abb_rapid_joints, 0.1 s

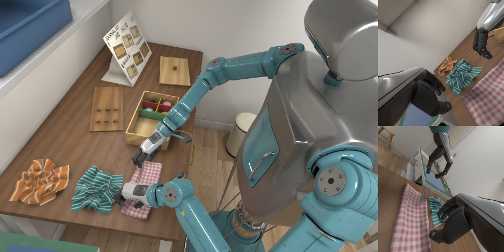R joints 54 34 -84 96 26 -33 31, 486 -47 90, 22 10 -97, 62 75 22, 38, tips 15 20 125, 21 73 126, 4 74 126. L joints 25 30 -45 110 2 -64 46, 494 141 120, 22 -3 -97, -97 13 -22, 28, tips 15 -25 125, 21 -68 125, 4 -68 125. Torso joints 401. Base. Camera 377 501 853, -4 -72 -70, -99 -8 14
T_ROB_R: MoveAbsJ [54.2,34.0,-83.9,96.0,26.0,-32.9,30.8], vmax, fine, tool0;
T_ROB_R: g_MoveTo 38.4;
T_ROB_R: Set_thumb [14.7,20.2,124.7];
T_ROB_R: Set_index [21.1,73.4,125.7];
T_ROB_R: Set_middle [4.3,73.8,125.8];
T_ROB_L: MoveAbsJ [24.5,30.2,-45.0,109.6,2.1,-64.2,46.3], vmax, fine, tool0;
T_ROB_L: g_MoveTo 27.8;
T_ROB_L: Set_thumb [15.0,-25.4,124.5];
T_ROB_L: Set_index [21.0,-68.1,125.1];
T_ROB_L: Set_middle [3.8,-68.2,125.3];
Set_torso [400.9];
Set_base [0.0,0.0,0.0];

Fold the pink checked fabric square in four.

T_ROB_R: MoveAbsJ [63.1,32.6,-92.8,92.5,41.6,-28.0,20.3], vmax, fine, tool0;
T_ROB_R: g_MoveTo 38.6;
T_ROB_R: Set_thumb [14.8,19.9,124.8];
T_ROB_R: Set_index [21.0,73.7,125.7];
T_ROB_L: MoveAbsJ [26.9,31.6,-45.5,110.4,6.9,-67.3,45.0], vmax, fine, tool0;
T_ROB_L: g_MoveTo 28.2;
T_ROB_L: Set_thumb [15.1,-24.9,124.5];
T_ROB_L: Set_index [20.9,-68.2,125.0];
T_ROB_L: Set_middle [3.8,-68.3,125.3];
Set_torso [401.9];
